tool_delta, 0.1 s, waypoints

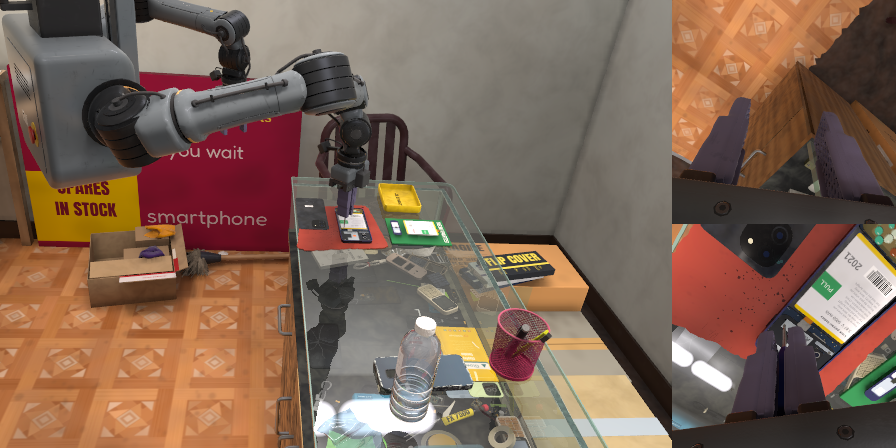R 87 694 1272, 0 100 0, 56 0 83, 9. L -235 662 1649, 0 100 0, 83 0 56, 50. Base. Camera 1723, 5 50 87, 100 -9 0

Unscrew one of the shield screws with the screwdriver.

R503499500500500500491 L500500500 B500500500
